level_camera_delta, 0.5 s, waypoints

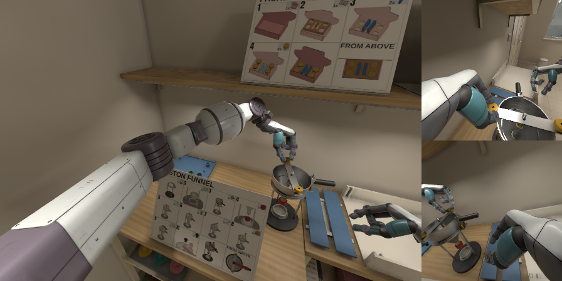R 492 520 329, -68 65 34, 46 0 89, 10, tips 21 37 153, 23 80 154, 8 54 93. L 326 428 565, 18 86 -49, -94 0 -34, 9, tips 22 -37 153, 24 -76 155, 9 -56 78. Base. Camera 695, 0 52 85, 100 0 0

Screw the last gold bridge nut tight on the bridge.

R500499500500500500501t500500500i500500501m500500500 L501498500500517500491t501491498i501507498m500500500 B500500500
